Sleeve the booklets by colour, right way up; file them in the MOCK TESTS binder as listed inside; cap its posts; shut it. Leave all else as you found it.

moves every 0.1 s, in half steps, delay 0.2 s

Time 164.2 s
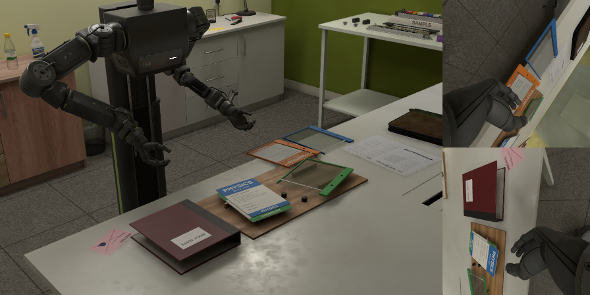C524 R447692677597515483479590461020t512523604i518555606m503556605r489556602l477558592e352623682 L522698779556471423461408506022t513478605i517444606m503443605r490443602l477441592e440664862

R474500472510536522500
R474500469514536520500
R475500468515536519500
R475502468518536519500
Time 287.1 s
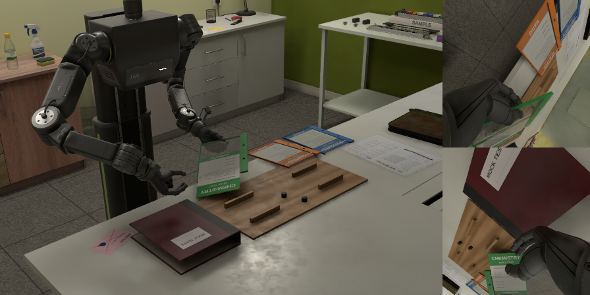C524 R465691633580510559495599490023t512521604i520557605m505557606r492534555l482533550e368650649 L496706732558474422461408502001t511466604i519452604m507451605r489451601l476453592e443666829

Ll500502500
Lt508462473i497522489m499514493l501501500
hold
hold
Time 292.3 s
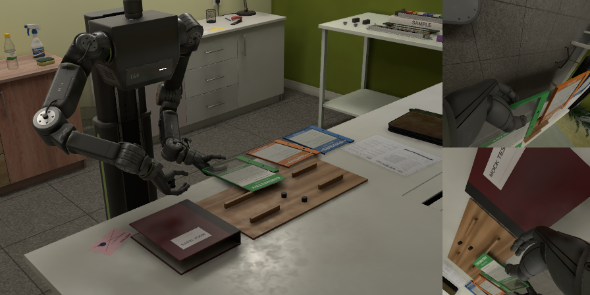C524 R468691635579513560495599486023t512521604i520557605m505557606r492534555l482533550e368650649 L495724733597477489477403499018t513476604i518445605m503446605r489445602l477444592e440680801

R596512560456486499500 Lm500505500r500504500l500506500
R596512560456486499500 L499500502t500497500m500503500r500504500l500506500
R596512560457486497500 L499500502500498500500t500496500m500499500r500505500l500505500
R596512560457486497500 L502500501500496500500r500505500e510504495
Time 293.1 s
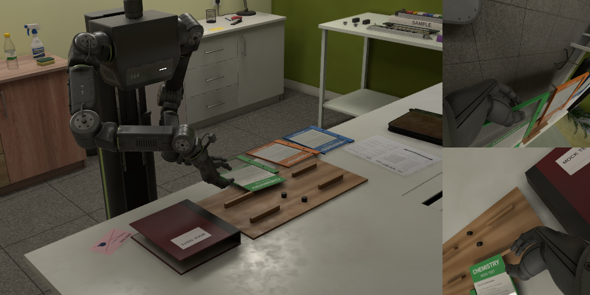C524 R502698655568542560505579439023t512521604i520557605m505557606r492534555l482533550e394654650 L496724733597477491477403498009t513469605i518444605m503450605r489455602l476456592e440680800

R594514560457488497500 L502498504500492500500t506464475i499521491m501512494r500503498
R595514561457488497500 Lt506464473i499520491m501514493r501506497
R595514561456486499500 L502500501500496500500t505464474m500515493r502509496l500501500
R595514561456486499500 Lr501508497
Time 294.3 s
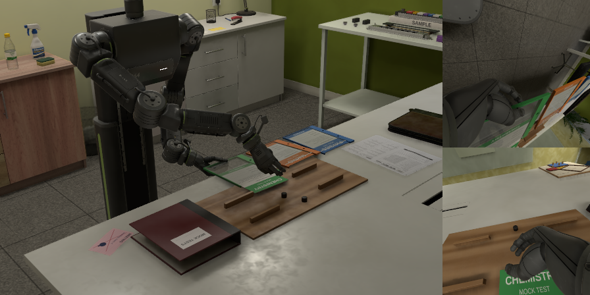C524 R542705679559572537523529407023t512521604i520557605m505557606r492534555l482533550e438648674 L496724734597478496477403496001t515465603i521451604m500452605r490453602l476452592e442681798

Li499519491m504515492
hold
R497500500
Lt504464473i503517492
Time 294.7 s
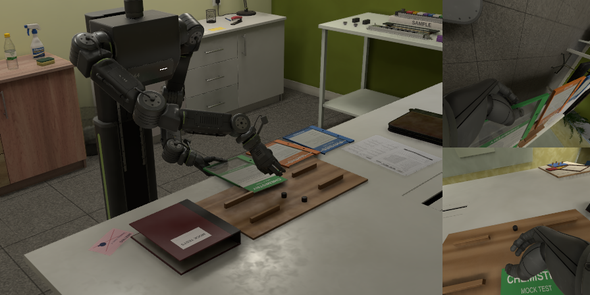C524 R542705679559572537523529407023t512521604i520557605m505557606r492534555l482533550e438648674 L496724734597478496477403496001t514465603i515451604m501452605r490453602l476452592e442681798

R497500500
hold
hold
R480518493
R463536484
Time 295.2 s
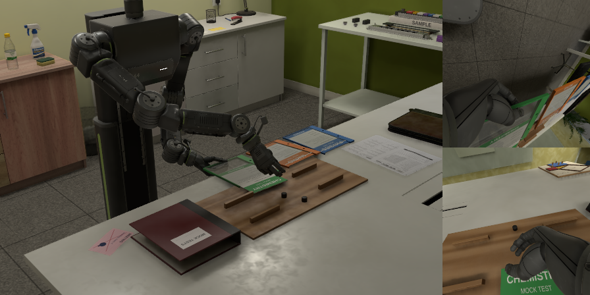C524 R542705679559572537523529407023t512521604i520557605m505557606r492534555l482533550e438648674 L496724734597478496477403496001t514464603i514451604m501452605r490453602l476452592e442681798

R460546482
R469542489 Lt503464474
R478534504
R480524517
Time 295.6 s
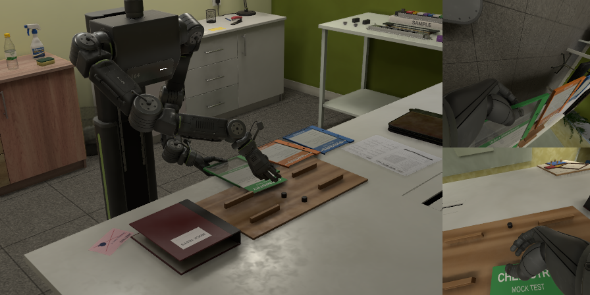C524 R537710677559572537523529407023t512521604i520557605m505557606r492534555l482533550e435651672 L496724734597478496477403496001t514464603i514451604m501452605r490453602l476452592e442681798

R477514530
R471506536
R469504542m500501500
R468504543
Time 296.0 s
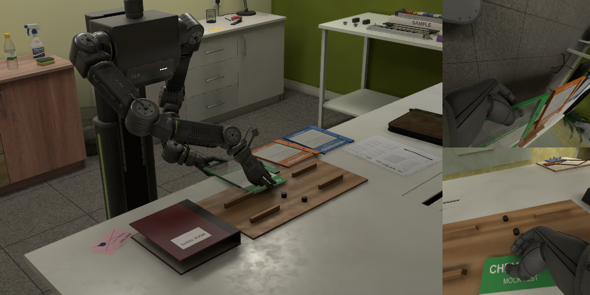C524 R534715678559572537523529407023t512521604i520557605m505557605r492534555l482533550e432654672 L496724734597478496477403496001t513465603i514451604m501452605r490453602l476452592e442681798

R469504545e486502488
R469502545m500501500e496488483
R473500537e502482483 Lt502464475i502518492m503516491
R478498528m500501500e505482485
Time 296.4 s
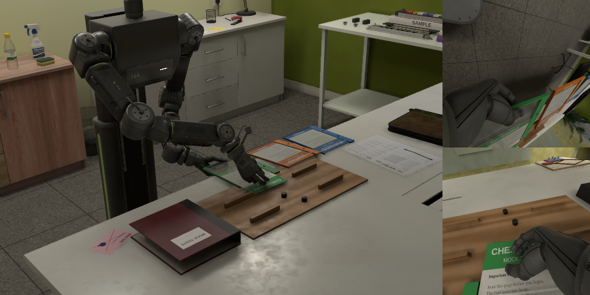C524 R528716686559572537523529407023t512521604i520557605m505557605r492534555l482533550e428656670 L496724734597478496477403496001t513465603i514451604m501452605r490453602l476452592e442681798

R482498524e504484490
R486498519e504486493 Lt501464474i496517492m501514492
R490498515e504490495
hold
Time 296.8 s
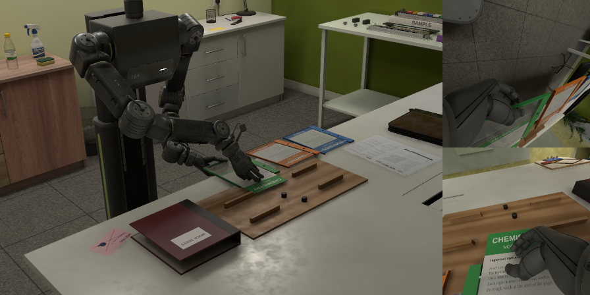C524 R524716691559572537523529407023t512521604i520557605m505558605r492534555l482533550e429653668 L496724733597478496477403496001t515465603i522451604m504452605r490453602l476452592e442681798

hold
R499500502
hold
R501498498
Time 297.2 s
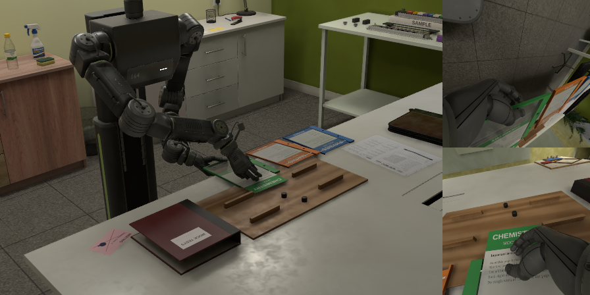C524 R523716693559572537523529407023t512521604i520557605m505558605r492534555l482533550e429652667 L496724733597478496477403497001t515466603i523452604m504452604r490454602l476452592e442681798

R510490485
R525482468 Lt500463473i493517491m500513493r500505498
R542484449
R554490435
R555498434
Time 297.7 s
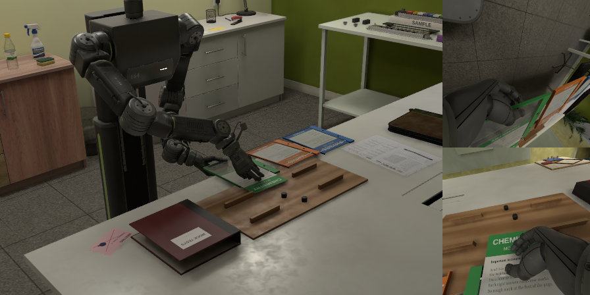C524 R526715690559572537523529407023t512521604i520557605m505558605r492534555l482533550e430651667 L496724733597478496477403497001t515466603i522452604m503452604r490454602l476452592e442681798

R547504443e523502531 Lt501463474i495518491m501514492r501506497
R529512464
R507518485 Lm500513493
R491514511 Li500516492m497512494
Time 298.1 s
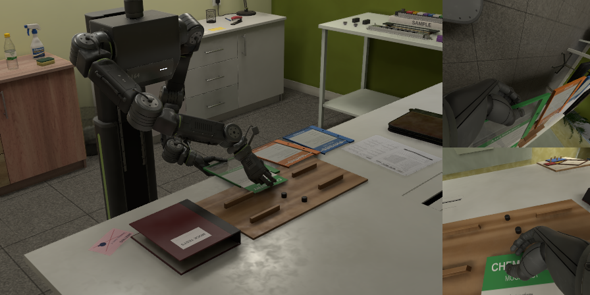C524 R535715679559572538523530407023t512521604i520557605m505558605r492534555l482533550e435648670 L496724734597478496477403497001t514465603i518451604m507451605r490453602l476452592e442681798

R479506524
R473502535m500499500
R469500539 Li501517492m499514493
R468500543e482506487
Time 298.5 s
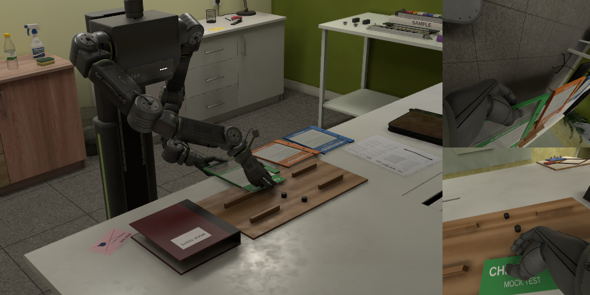C524 R534717680559572537523529407023t512521604i520557605m505558605r492534555l482533550e435651672 L496724734597478496477403496001t512465603i516451604m505451605r490453602l476452592e442681798

R468498543e485504487
R468498543e487506491
R469500539e487508494
R473500535e491502495
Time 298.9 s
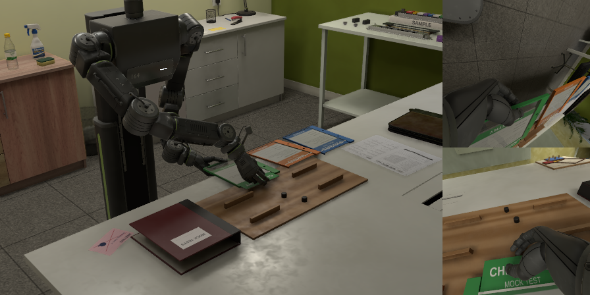C524 R529717688559572537523529407023t512521604i520557605m506557605r492534555l482533550e432652670 L496724733597478496477403496001t512465603i516451604m506451605r490453602l476452592e442681798

R479498527e497496495
R487498518e501494496
hold
hold
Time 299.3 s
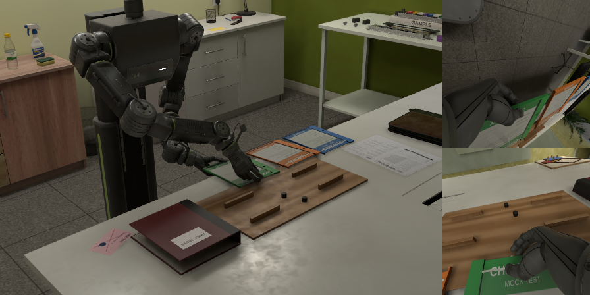C524 R524717693559572537523529407024t512521604i520557605m506559606r492534555l482533550e430653669 L496724734597478496477403496001t513465603i516451604m506451605r490453602l476452592e442681798

Rm499496499
Rm499495499
R497500503m499494498
R495500506 Lt504464475m498515492
R493498508m499493498
R499488502m499492498e504488493
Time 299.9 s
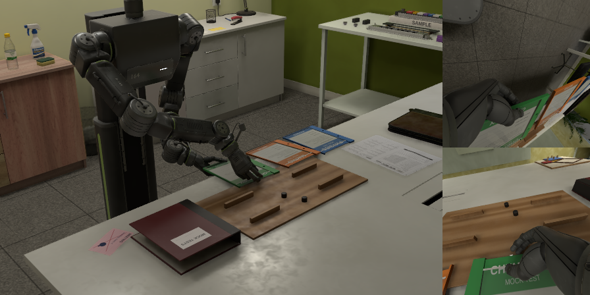C524 R524717693559572537523529407025t512521604i520557605m506561606r492534555l482533550e430652668 L496724734597478496478403496001t513465603i516451604m506451605r490453602l476452592e442681798

R505472494m499490497
R509450487m499490497
R513432482m499491497
R514422478m500501500
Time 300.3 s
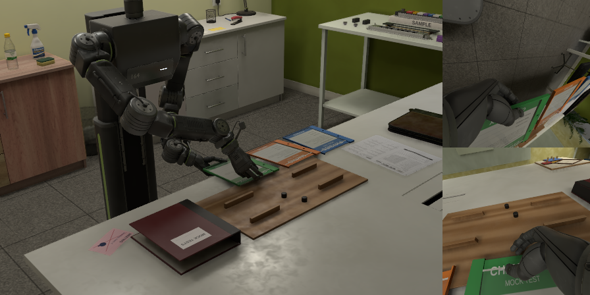C524 R524714693559572537523529407023t512521604i520557605m505557605r492534555l482533550e431651667 L496724734597478496477403496001t513465603i516451604m506451605r490453601l476452592e442681798

R514422481m500504501
R509444487m501505502
hold
hold
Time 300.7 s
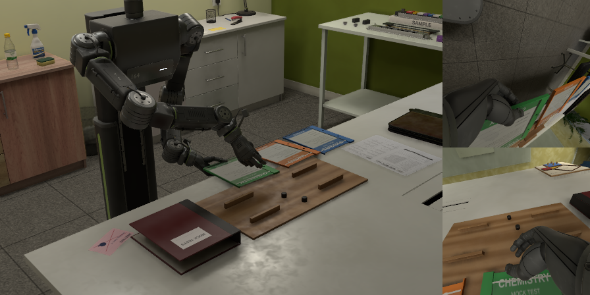C524 R527700689559572537523529407022t512521604i520557605m505556605r492534555l482533550e432643662 L496724733597478496477403496001t513465603i516451604m506451605r490453601l476452592e442681798

hold
R499498502 Lt504464475m498516491r501506498
hold
R499498502
hold
R499496502
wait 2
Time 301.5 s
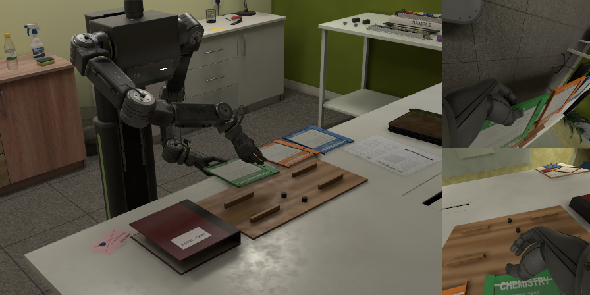C524 R527699689559572537523529407023t512521604i520557605m506557605r492534555l482533550e432642662 L496724734597478496477403496001t513465603i516451604m506451605r490453602l476452592e442681798

hold
Lt503471483i501513494m499513493r500505498
Lt501489496i501505498m499504498r500502499
Lt500501500i500499500m500499500r500499500l500499500
Li499499500l500498500
Lt499501499i499498500m500498500r500498500l500497500
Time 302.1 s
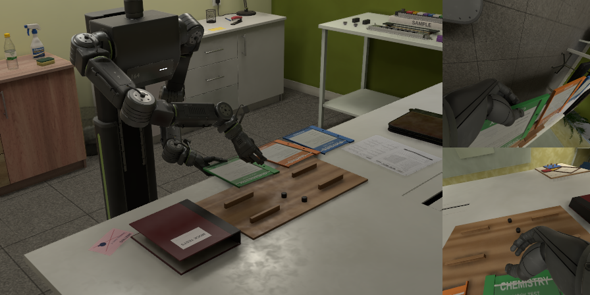C524 R527699689559572537523529407023t512521604i520557605m506557605r492534555l482533550e432642661 L496724733597478496477403496002t513466603i517451604m506451605r489453602l476452592e442681798

Lt499502500i499498500m500498500r500497500l500497500
Lt500507500i499494500m500494500r500494500l500493500
Lt500509501i500493501m499496500r500493500l500493500
Lt500508501i501495501m499497500l500493500
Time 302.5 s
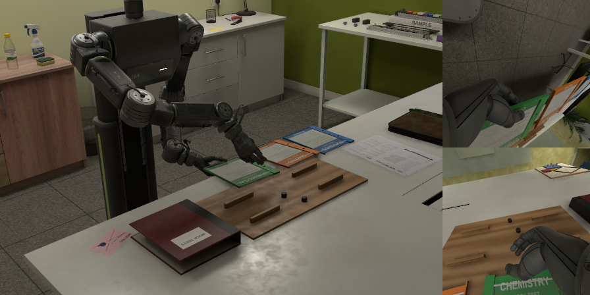C524 R527699689559572537523529407023t512521604i520557605m506557605r492534555l482533550e432642661 L496724733597477496477403497007t513468603i516448604m505448605r490450602l476449592e442681798

Li501498501
Li501501500m499499500
Li501502500l501500500
hold
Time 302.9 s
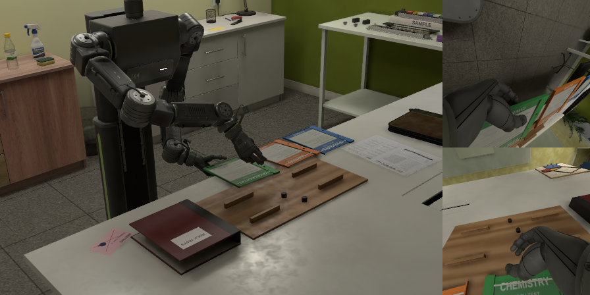C524 R527699689559572537523529407023t512521604i520557605m506557605r492534555l482533550e432642661 L496724733597477496477403497021t513477604i517442605m504444605r490444602l476441592e442681798

hold
R500498500 L500498500
R503498497 L503498497 B498500500
R505498494 L505500494 B495500500
R508498491 L508500491 B493500500
R510498488 L510498488 B492500500
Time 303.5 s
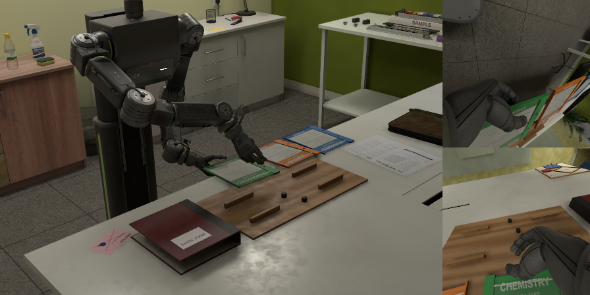C524 R527699689559572537523529407023t512521604i520557605m506557605r492534555l482533550e432642662 L496724733597477496477403497021t513478605i517444605m504443605r490443602l477441592e442681798

R514500483 L513498482 B490500500
R517500478 L517498478 B488500500
R518498476 L519498475 B486500500
R520496477 L521500476 B485500500
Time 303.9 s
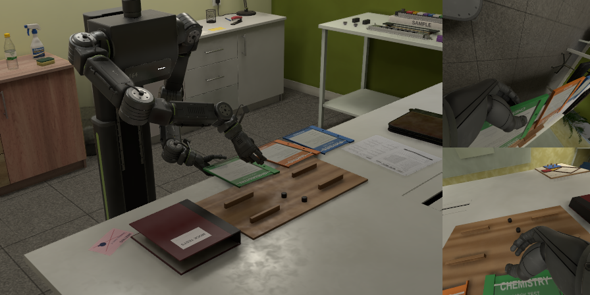C524 R527699689559572537523529407023t512521604i520557605m506557605r492534555l482533550e430641665 L496724734597477496477403497021t513478605i517444605m504443605r490443602l477441592e440682799

R521498476 L522500474 B485500501
R524498473 L524500473 B485500501
R523500470 L525498471 B485500500
R522498472 L524498473 B485500500
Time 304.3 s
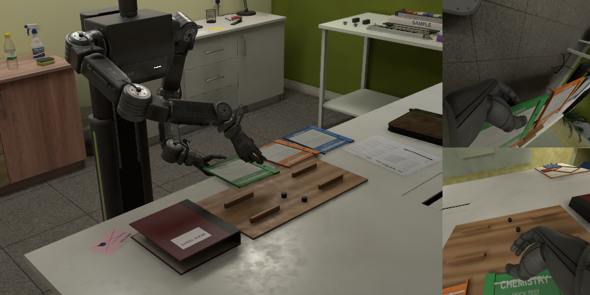C524 R527699690559572537523529407023t512521604i520557605m506557605r492534555l482533550e428640671 L496724734597477497477403497021t513478605i517444605m504443605r490443602l477441592e438683799

R519498475 L522498474 B486500500
R518498476 L518500476 B487500500
R518498479 L517498478 B488500500
R517498480 L516500482 B489500500
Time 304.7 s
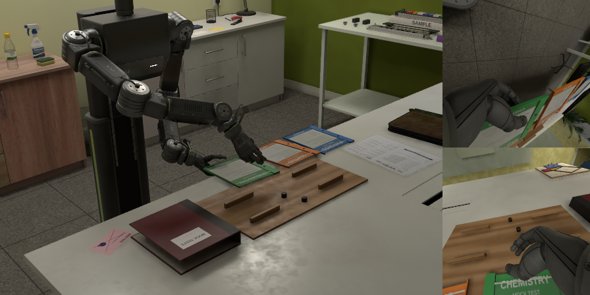C524 R527699690559571538523529407023t512521604i520557605m506557605r492534555l482533550e426639678 L496724734597477497477403497021t513478605i517444605m504443605r490443602l477441592e436685799

R514498483 L514498483 B491500500
R509498487 L510498488 B493500500
R507500492 L508498491 B496500500
B498500500
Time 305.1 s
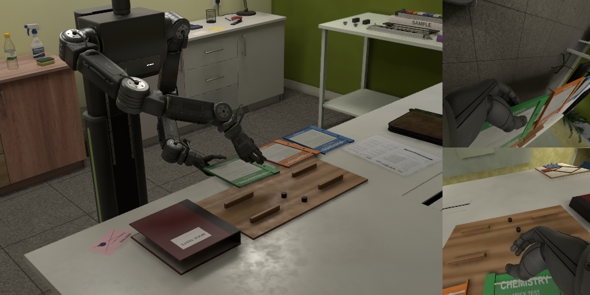C524 R527699690559572537523529407023t512521604i520557605m506557605r492534555l482533550e425639684 L496724734597477497477403497021t513478605i517444605m504443605r490443602l477441592e435685799

R501500498
hold
hold
L496500505500502500500
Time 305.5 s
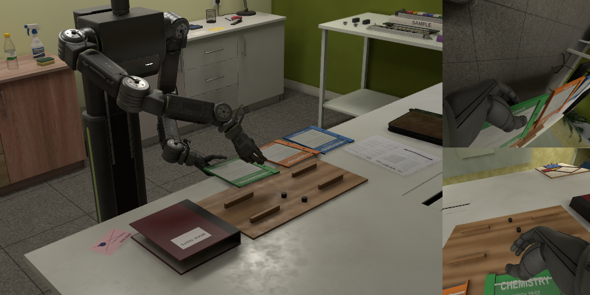C524 R527699689559572537523529407023t512521604i520557605m506557605r492534555l482533550e425639685 L496724734597477496477403497021t513478605i517444605m504443605r490443602l477441592e435685799

L486502517500508500500e508500531
L473506535500518500500
L460508552500528500500
L453502560500536500500
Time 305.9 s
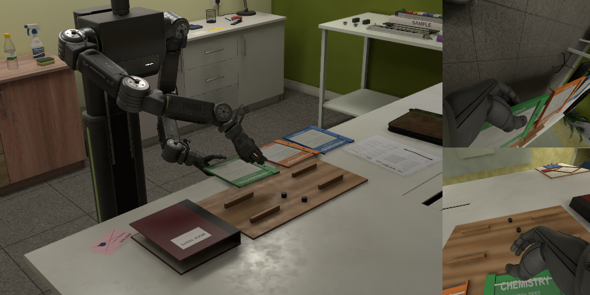C524 R527699689559571537523529407023t512521604i520557605m506557605r492534555l482533550e425639685 L495724735597477495477403497021t513478605i517444605m504443605r490443602l477441592e435685801

L456480554498538499500
L465452544498538499500
L479420530500536500500
L489394519501534498500
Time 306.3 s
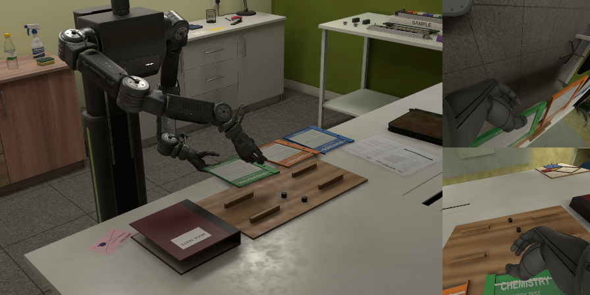C524 R527699690559572537523529407023t512521604i520557605m506557605r492534555l482533550e425639685 L488724743595478476477403502021t513478605i517444605m504443605r490443602l477441592e436683819

L494380513500534497500
L494382510500532497500
L496416507500522497500
L497456503
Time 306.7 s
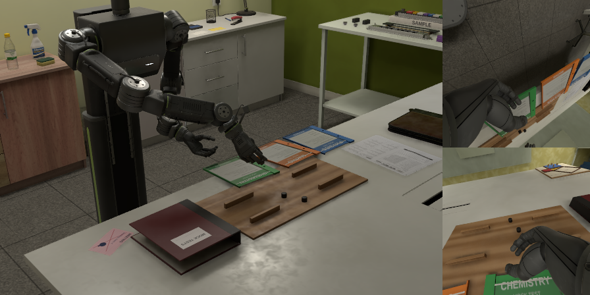C524 R527699689559572537523529407023t512521604i520557605m506557605r492534555l482533550e425639685 L485708747587478456479402506021t513478605i517444605m504443605r490443602l477441592e440676836

hold
hold
hold
hold
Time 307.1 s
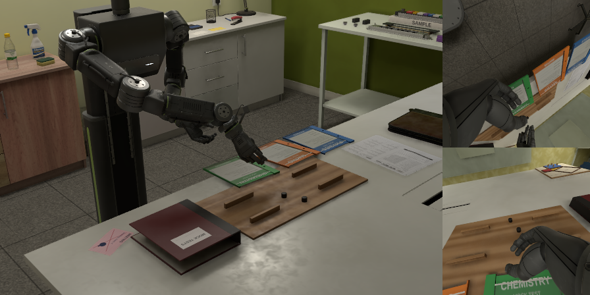C524 R527699690559572537523529407023t512521604i520557605m506557605r492534555l482533550e425639685 L485698747583478448479403508021t513478605i517444605m504443605r490443602l477441592e443673842

hold
Lt500501500i500498501
Lt500508501i501490502m500495501r500504498l500501499
Lt500519501i501479501m500484502r501515488l502511495
Lt500527499i502476499m501474501r502524470l505522483
Lt500525498i502478498m502474499r502517462l505523469
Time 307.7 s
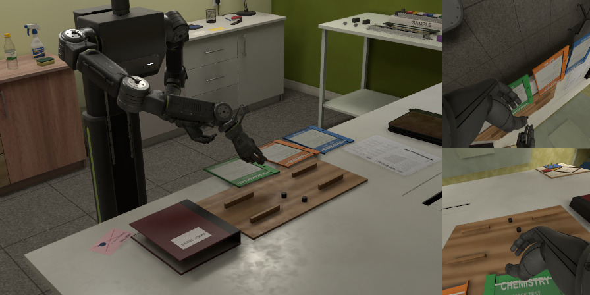C524 R527699690559572537523529407023t512521604i520557605m506557605r492534555l482533550e425639685 L485698747583478448479403508026t512480605i518440606m504442605r490444601l477442592e443673842

Lr501506469l501514466
Lr500500486l501504479
Lr500499494
Li500499500m500499500l501499496
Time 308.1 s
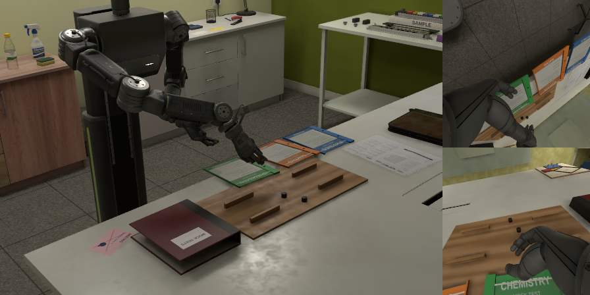C524 R527699690559572537523529407023t512521604i520557605m506557605r492534555l482533550e425639685 L485698747583477448479403508080t512509604i520413605m505413606r492467562l481468561e443673842

Lr500500498l500499497
Lr500500499l500499498
hold
R476498495507506498500t500501500 L495498496497506503500t500490501i500506501m500505500
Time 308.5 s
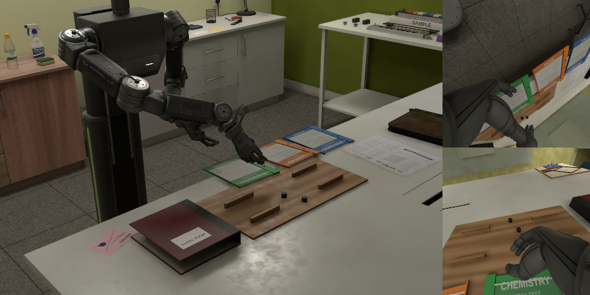C524 R527699690559572537523529407023t512521604i520557605m506557605r492534555l482533550e425639685 L485698747583477448479403508080t512510603i520410604m505411605r492466556l482467551e443673842

R437494485518514497500 L495496488492516509500t500485501i500511501m500511500
R402492473528522495500 L493496481487524515500t500486501i500513501m500511500
R383492467532526496500 L491494477486528517500t500488500i500512500m500511500
R376492466534528495500 L490494478486528517500t500487500i500511500m500512500
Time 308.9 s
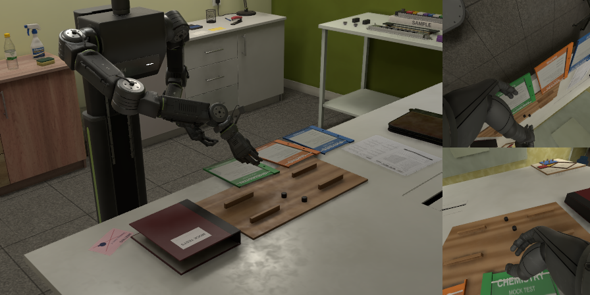C524 R522699688562569538519535408022t512522604i520557605m506557605r492534555l482533550e421639681 L485698746580479444483402512067t513499605i520420605m505418605r492466556l482467550e444672843

R377492467534528495500 L490496478487528518500t500487500i500511500m500512500
R377492467536528495500 L491496479486528519500t500487500i500511500m500512500
R379492469536528495500 L489496480486530519500t500490500i500512500m500512500
R379492469535528496500 L489496480486530519500t500498499i500503499m500503499
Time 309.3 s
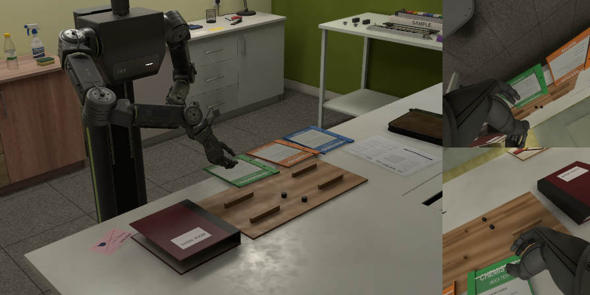C524 R498697681572557540503555416022t512522604i520557605m506557605r492534555l482533550e396643665 L483697741571482432498403524034t512482605i520436606m505435606r492466556l482467550e455669847

R377492470535528496500 L487494481486530522500t502482495i499510498m500510497r500500498l501500498
R377494470535528496500 L487494478487532524500t500498500i500504500m500505500r501500500l501500500
R377494470535528493500e372482489 L487496478486534525500t501491498i499506499m500505499r500500499l500500499
R379494469534528495500 L487496478486534525500t502479490i498513496m499512495r500500498l500500498
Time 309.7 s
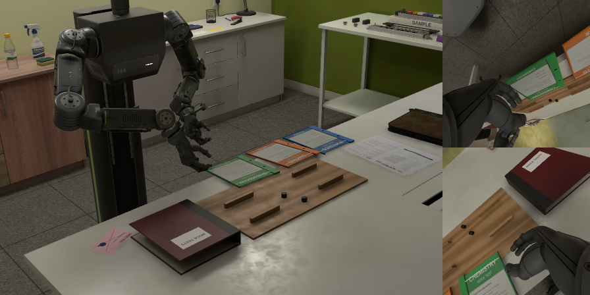C524 R480696676579548538492569428022t512522604i520557605m506557605r492534555l482533550e379643661 L481696737561484422514406530014t513471603i520445605m505444604r492466555l482467549e463667848

R377492470536528495500 L487496478488532526500t499505502i500499501m500500501r499500501l500500501
R379492469535528496500 L491496477490530523500t499512504i501495502l500500501
R379492472535528496500 L494496476493528523500r500500502
R379492472534528495500 L498496475496526523500
